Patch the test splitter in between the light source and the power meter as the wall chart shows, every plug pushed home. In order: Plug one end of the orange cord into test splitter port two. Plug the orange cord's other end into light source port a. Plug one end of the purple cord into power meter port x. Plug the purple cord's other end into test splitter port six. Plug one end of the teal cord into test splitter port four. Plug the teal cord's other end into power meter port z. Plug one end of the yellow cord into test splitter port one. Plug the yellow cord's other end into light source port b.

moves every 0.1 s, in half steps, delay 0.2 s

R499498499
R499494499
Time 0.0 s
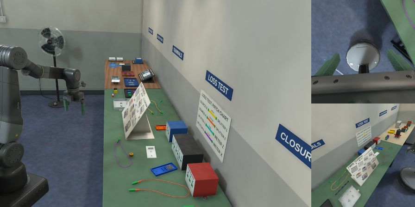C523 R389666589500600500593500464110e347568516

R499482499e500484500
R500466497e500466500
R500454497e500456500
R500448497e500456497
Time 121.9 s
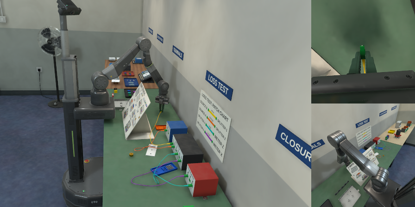C523 R526717728500600500595500468010e482580729

R500396463500504500500
R498400456500504500500
R498408442500506500500
R501416428499506501500
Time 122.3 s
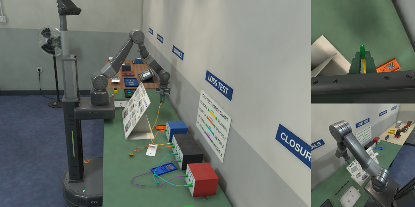C523 R526694721500600500594500465010e469565720

R502426418499508501500
R503436411500508500500
R503444405500508500500
R502450401500508500500
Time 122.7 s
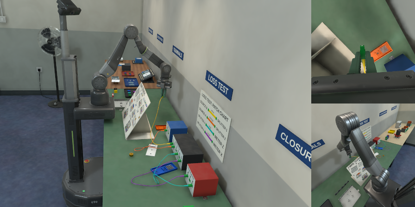C523 R526677705500600500592500460010e459557710

R502454401499510501500
R503454400499510501500
R502456398500508500500
R502460398499508499500
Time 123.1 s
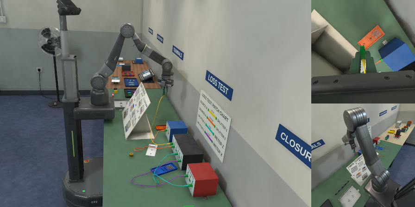C523 R527666684499600500589501454010e454553700

R502468395499510499500
R503482394500510500500
R500502394499516501500
R499522395497522500500
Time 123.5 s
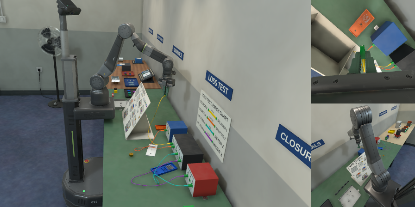C523 R528659661500600501585501448010e453553691

R498544405499524499500
R495562414500526500500
R495576425499528501500
R495584436497528500500
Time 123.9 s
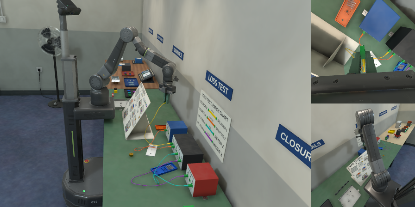C523 R528666639500600501576501435010e459558681

R495586448499530499500
R495584456499530499500
R497576469499534499500
R498566482499536499500
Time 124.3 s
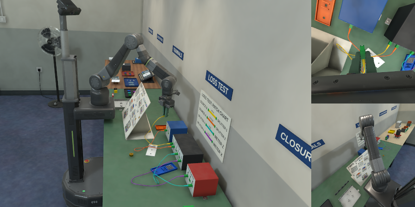C523 R528684625499600501560501420010e468567670

R499562493500538500500
R500564500500538500500
R502568510500536500500
R499568521500530500500
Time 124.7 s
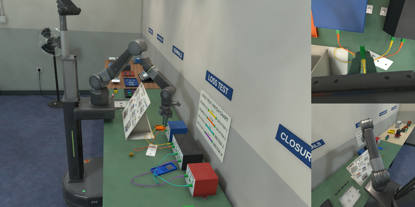C523 R528699621499600501536501407010e475576664

R496558541499518499500
R494546555
R493538544
R497532523
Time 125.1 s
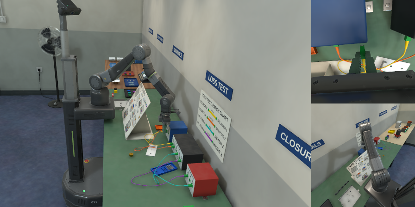C523 R528713627500600500518500402010e482583664

R499518507
hold
hold
hold
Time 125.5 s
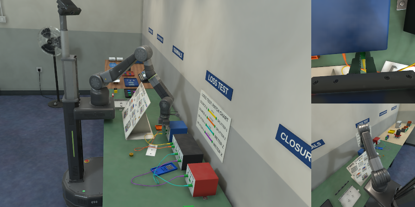C523 R528719632500600500518500402010e485586666

hold
R497498503
R499498504
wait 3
R506498503
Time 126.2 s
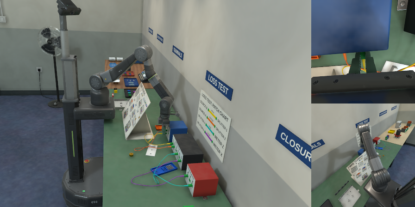C523 R528719632500600500518500402010e485585667

R513498504
R513498504
R509498503
R509496503500500500500
R511498503
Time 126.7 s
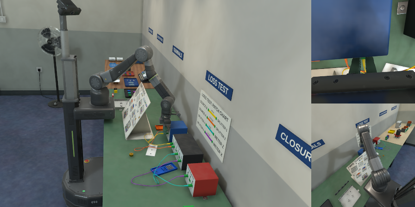C523 R530719633500600500518500402010e486586667

R517498505
R524498507
R530498507500500494500
R533498507501500490500
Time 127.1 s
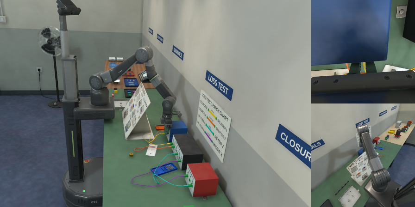C523 R532719633499600500518500402010e487587668

R533498507
R530498504
R516498501499500496500
R500498500499500499500
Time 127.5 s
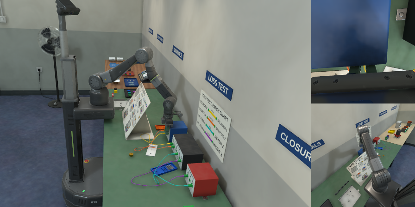C523 R533719633499600501518501402010e488589668

R497498500
R496498501
R496498501
hold
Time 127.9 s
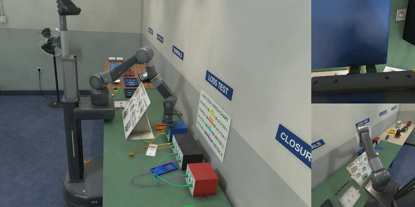C523 R533719633499600500518501402010e487588668

hold
hold
R496498501500500500513
hold
hold
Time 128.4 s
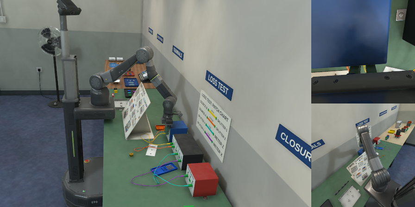C523 R533719633500600500518501402010e487587668

hold
hold
hold
hold
hold
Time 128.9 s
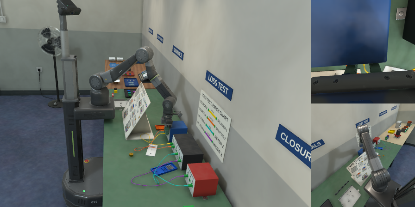C523 R533719633499600500518501402023e487587667

R493474499
R487446493500500500527
R490422470
R495414448
R497408438
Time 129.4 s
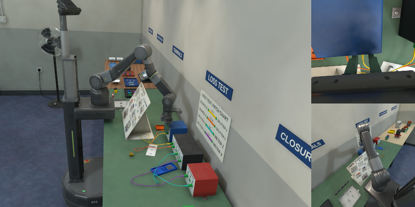C523 R531712632499600501518501402023e484584668

R491406441
R485410452
R481420465
R484438476
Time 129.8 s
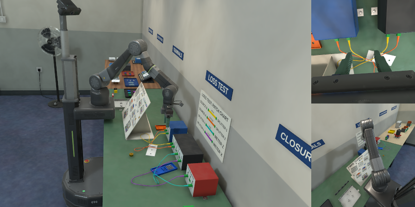C523 R530692618500600501518501402050e475576664

R489456486
R491478494
hold
hold
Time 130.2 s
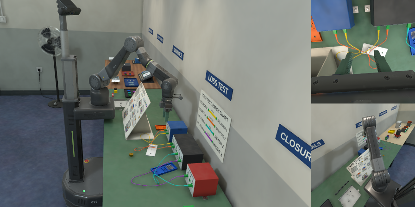C523 R527680614499600501518501402050e469570664

hold
R499498501
hold
hold
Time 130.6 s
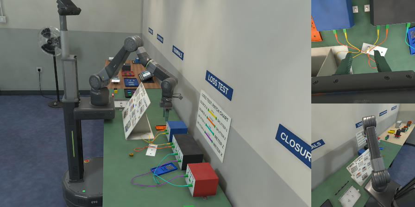C523 R527680614499600501518501402050e469570664

hold
hold
hold
hold
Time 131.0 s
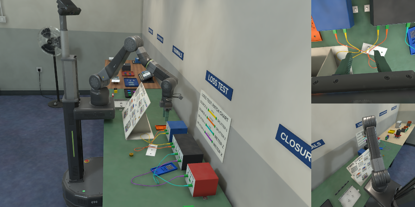C523 R527680614499600501518501402050e469570664

done
